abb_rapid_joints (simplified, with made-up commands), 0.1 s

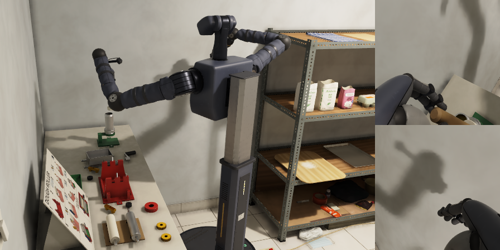R joints 17 112 -7 112 101 -57 22, 458 -438 447, 0 0 -100, 100 0 0, 96, tips 15 -12 123, 21 106 124, 4 106 125, -13 107 122, -28 104 102. L joints 61 35 -25 79 71 -94 -27, 623 260 366, 0 0 -100, -63 77 0, 13, tips 15 -33 124, 24 -61 125, 6 -60 125, -10 -43 56, -22 -41 51. Torso joints 801. Base. Camera -1157 1358 961, 67 -64 -37, -68 -73 4
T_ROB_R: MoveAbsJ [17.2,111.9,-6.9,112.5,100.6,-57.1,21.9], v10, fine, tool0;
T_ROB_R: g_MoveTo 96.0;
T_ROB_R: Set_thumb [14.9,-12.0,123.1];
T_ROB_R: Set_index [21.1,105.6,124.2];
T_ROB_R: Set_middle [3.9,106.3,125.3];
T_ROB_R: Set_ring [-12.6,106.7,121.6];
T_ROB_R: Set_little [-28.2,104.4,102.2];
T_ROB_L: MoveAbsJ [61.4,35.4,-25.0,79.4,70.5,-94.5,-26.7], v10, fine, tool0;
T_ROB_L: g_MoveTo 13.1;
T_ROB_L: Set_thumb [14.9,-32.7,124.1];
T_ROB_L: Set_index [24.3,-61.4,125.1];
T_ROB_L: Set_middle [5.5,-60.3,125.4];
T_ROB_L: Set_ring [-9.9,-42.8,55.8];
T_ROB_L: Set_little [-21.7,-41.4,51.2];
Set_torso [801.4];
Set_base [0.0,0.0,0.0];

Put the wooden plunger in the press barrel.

T_ROB_R: MoveAbsJ [17.4,112.0,-7.0,112.6,100.7,-57.2,21.9], v10, fine, tool0;
T_ROB_L: MoveAbsJ [64.8,31.1,-27.4,70.4,66.5,-90.5,-28.9], v400, fine, tool0;
T_ROB_L: g_MoveTo 0.0;
T_ROB_L: Set_thumb [15.7,-52.8,117.1];
T_ROB_L: Set_index [21.7,-51.4,122.1];
T_ROB_L: Set_middle [5.4,-49.9,120.8];
T_ROB_L: Set_ring [-10.0,-43.0,55.4];
T_ROB_L: Set_little [-21.0,-40.6,52.0];
